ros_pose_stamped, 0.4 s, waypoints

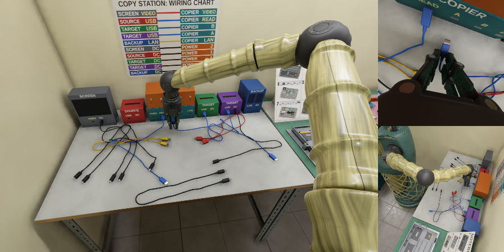R 811 -173 850, 11 -2 -99, -17 -99 0, 15. Base. Head -18 40. Camera 131 -27 1413, 73 -24 -64, -31 -95 0
pose: {position: {x: 0.8115, y: -0.1727, z: 0.8498}, orientation: {x: 0.995, y: -0.086, z: 0.058, w: 0.005}}
gripper: {position: 0.0152}
base: {forward: 0.0000, left: 0.0000, turn_left: 0.000}
head: {pan: -0.320, tilt: 0.699}

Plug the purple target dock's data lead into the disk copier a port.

pose: {position: {x: 0.8142, y: -0.1734, z: 0.8501}, orientation: {x: 0.994, y: -0.089, z: 0.057, w: 0.005}}
gripper: {position: 0.0053}
